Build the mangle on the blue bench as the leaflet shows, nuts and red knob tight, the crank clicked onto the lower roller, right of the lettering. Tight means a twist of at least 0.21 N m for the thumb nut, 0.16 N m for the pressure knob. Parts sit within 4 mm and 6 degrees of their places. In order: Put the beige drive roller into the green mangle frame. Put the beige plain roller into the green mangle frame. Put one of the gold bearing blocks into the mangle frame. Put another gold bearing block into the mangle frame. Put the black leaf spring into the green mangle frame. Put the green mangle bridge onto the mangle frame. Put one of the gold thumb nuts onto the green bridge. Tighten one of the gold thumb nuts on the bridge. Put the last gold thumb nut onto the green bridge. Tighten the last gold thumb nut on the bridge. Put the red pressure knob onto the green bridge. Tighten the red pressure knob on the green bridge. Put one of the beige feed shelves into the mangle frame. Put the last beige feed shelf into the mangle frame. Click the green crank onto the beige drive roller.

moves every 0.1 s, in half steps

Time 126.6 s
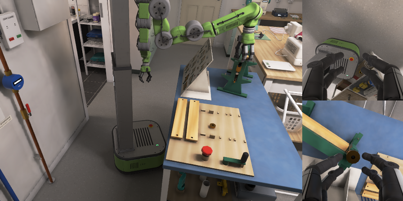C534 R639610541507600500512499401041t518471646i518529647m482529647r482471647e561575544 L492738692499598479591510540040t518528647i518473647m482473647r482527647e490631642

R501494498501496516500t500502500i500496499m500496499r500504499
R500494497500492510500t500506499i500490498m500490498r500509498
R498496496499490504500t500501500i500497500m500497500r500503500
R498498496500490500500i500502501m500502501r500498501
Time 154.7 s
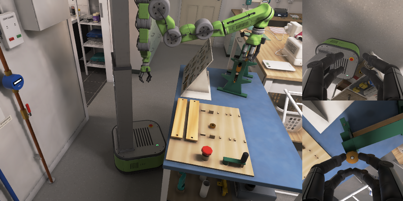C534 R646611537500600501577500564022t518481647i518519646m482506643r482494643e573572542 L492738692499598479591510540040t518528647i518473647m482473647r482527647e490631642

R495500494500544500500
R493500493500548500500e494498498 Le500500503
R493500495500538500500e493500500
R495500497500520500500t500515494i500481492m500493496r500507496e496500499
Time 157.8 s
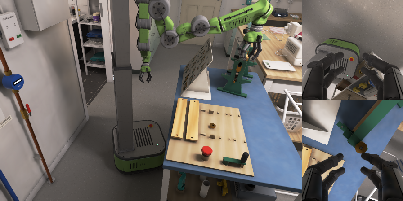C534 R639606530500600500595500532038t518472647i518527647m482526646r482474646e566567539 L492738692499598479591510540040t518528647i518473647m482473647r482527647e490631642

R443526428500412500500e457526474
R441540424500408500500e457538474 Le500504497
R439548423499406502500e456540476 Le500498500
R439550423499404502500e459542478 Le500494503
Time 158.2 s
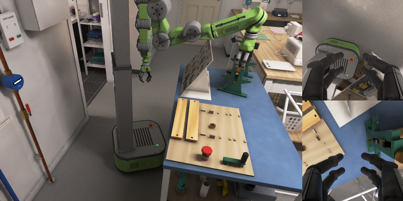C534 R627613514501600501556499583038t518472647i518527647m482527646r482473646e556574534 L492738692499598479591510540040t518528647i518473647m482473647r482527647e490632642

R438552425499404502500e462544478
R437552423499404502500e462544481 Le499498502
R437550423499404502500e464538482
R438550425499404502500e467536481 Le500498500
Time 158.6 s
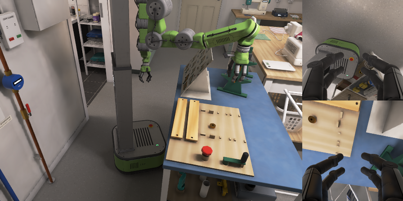C534 R616622500500600501498499600038t518472647i518527647m482527646r482473646e547583529 L492737692499598479591510540040t518528647i518473647m482473647r482527647e490632642

R438552425499404502500e468534483
R439550423498404499500e468524483
R438550425498406499500e470526484 Le500500500
R438550425498406499500e473522483
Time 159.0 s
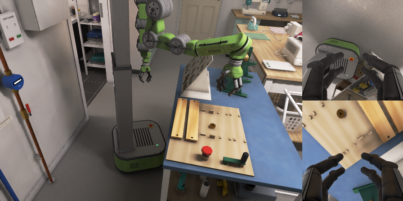C534 R603633484500600501435499576038t518472647i518527647m482527646r482473646e540589525 L492738692499598479591510540040t518528647i518473647m482473647r482527647e490632642

R438552425497404500500e477514481
R438552425499404502500e479508481
R442548430497410500500
R449540437498420499500
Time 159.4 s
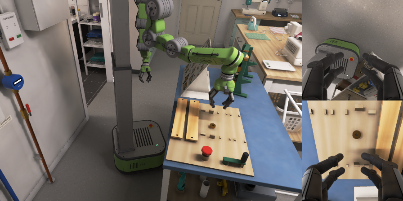C534 R589646466500600500400500510038t518472647i518527647m482527646r482473646e536592521 L492738692499598479591510540040t518528647i518473647m482473647r482527647e490632642

R459532451498438499500
R473522466498458499500
R484510481498476499500
R492504494
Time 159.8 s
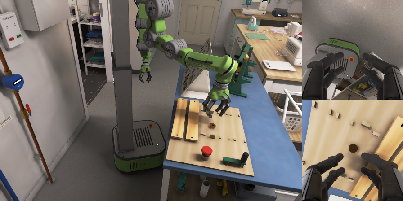C534 R583651458500600500403500476038t518472647i518527647m482527646r482473646e535592518 L492738692499598479591510540040t518528647i518473647m482473647r482527647e490632642

R497500500499498502500
hold
hold
R499516502500498500500
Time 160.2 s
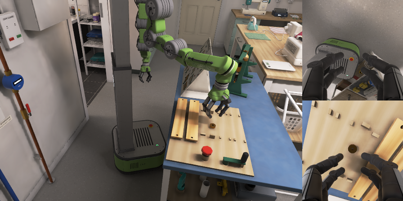C534 R583651458499600500403499475038t518472647i518527647m482527646r482473646e535592518 L492738692499598479591510540040t518528647i518473647m482473647r482527647e490632642

R499534502
R499548502
R499552502
R499550502
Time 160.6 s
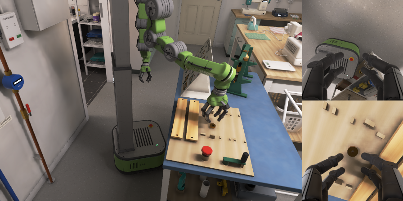C534 R583660458499600500404499474038t518472647i518527647m482527646r482473646e535596518 L492738692499598479591510540040t518528647i518473647m482473647r482527647e490632642

R498542499498498499500
R498528499
R497514500
R499504502
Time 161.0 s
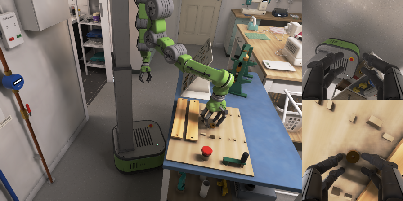C534 R583667458499600500404499473038t518472647i518527647m482527646r482473646e535599518 L492738692499598479591510540040t518528647i518473647m482473647r482527647e490632642

hold
hold
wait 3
R498500503
hold
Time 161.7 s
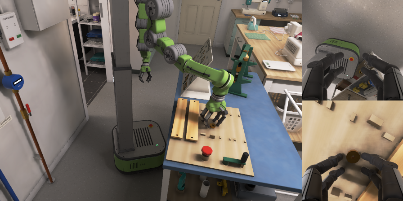C534 R583667458499600499404499473038t518472647i518527647m482527646r482473646e535599518 L492738692499598479591510540040t518528647i518473647m482473647r482527647e490632642

hold
hold
Rt501506500i500494500m500495500r500505500
Rt501511500i500490500m500490500r500510500
Rt500504499i500494499m500495499r500505499
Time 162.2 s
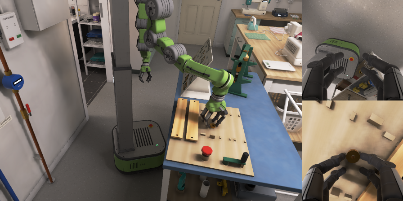C534 R583667458499600499404499473026t519479647i518522647m482521646r482479646e535599518 L492738692499598479591510540040t518528647i518473647m482473647r482527647e490632642

Rt500501500i500498500m500499500r500501500
Rt500501499m500497500r500503500
Rt500505499i500494498m500496499r500504499
Rt500509497i500488496m500489497r500511497
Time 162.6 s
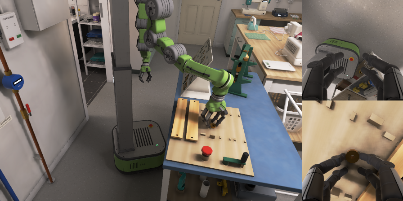C534 R583667458499600499404499473026t519479646i518521647m482519646r482481646e535599518 L492738692499598479591510540040t518528647i518473647m482473647r482527647e490632642

Rt500513496i500482493m500485494r500515494
Ri500483494
Ri500483494r500508497
Rt500512496m500497499
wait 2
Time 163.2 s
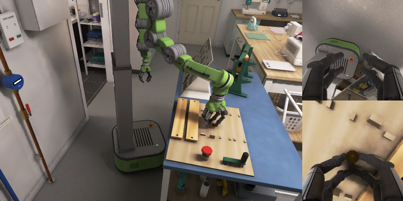C534 R583668458499600500404499473022t519481646i518520646m482507642r482494642e535599518 L492738692499598479591510540040t518528647i518473647m482473647r482527647e490632642

R499484502
R499470502
R504454505500498500500
R507444515500494500500
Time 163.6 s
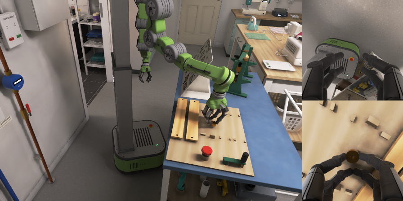C534 R584662459500600499404499473022t519481646i518520646m482507642r482494642e534597518 L492738692499598479591510540040t518528647i518473647m482473647r482527647e490632642

R516436529500488500500
R526434543500480500500
R539438559502474501500e509480521
R547442572502468501500e513492524
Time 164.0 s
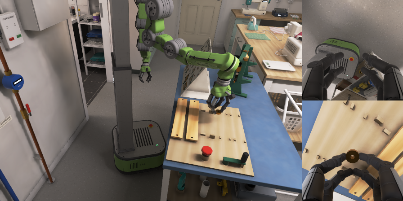C534 R589649467500600499408499460022t519481646i518520646m482507642r482494642e535593522 L492738692499598479591510540040t518528647i518473647m482473647r482527647e490632642

R552446579502464501500e515500523 Le500500497
R554446580501464498500e519496521
R553446581503464500500e522490521
R553446581502462501500e525484517
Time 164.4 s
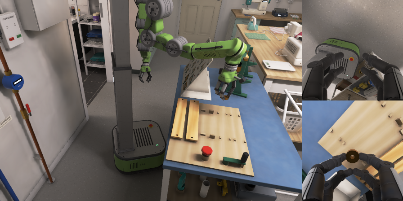C534 R599639482500600499419500441022t519481646i518520646m482507642r482494642e538592527 L492738692499598479591510540040t518528647i518473647m482473647r482527647e490632642

R554444580500462500500e530480516
R554444580500464500500e530476516
R553446581503464500500e532466517 Le500500503
R553444581503464500500
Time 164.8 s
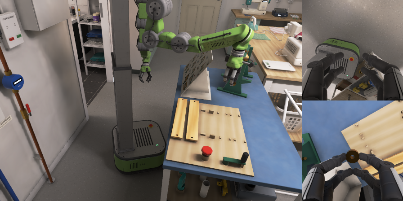C534 R612627501500600499441499419022t519481646i518520646m482507642r482494642e544586531 L492738692499598479591510540040t518528647i518473647m482473647r482527647e490631642

R551446580501464498500
R552444579501464498500
R552444579500464500500
R552446579500464500500
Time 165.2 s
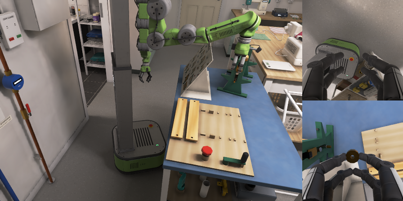C534 R623615518500600499464499407022t519481646i518520646m482507642r482494642e552577536 L492738692499598479591510540040t518528647i518473647m482473647r482527647e490631642

R551450580501464498500
R553454581503464500500
R553462584501462498500
R555474585501460498500
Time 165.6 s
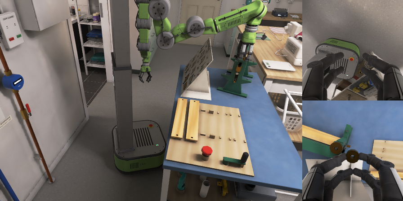C534 R635606535500600499490499400022t519481646i518520646m482507642r482494642e562568541 L492738692499598479591510540040t518528647i518473647m482473647r482527647e490631642

R557486586501460498500
R560492589501460498500
R560498591502458497500
R558498588502458497500
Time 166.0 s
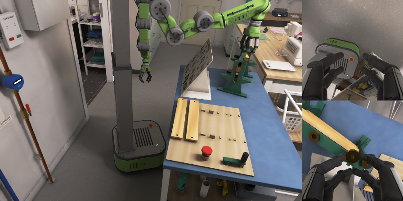C534 R648605554499600499520500402022t519481646i518520646m482507642r482494642e574562549 L492738692499598479591510540040t518528647i518473647m482473647r482527647e490631642

R552498579501464496500
R543498567501470496500
R530500548502478497500
R519500528502486497500
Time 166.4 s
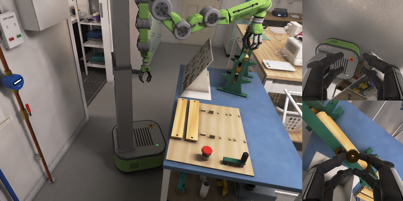C534 R657604569499600500542500409022t519481646i518520646m482507642r482494642e582558557 L492738692499598479591510540040t518528647i518473647m482473647r482527647e490631642

R509500511
R502498501501498498500
hold
hold
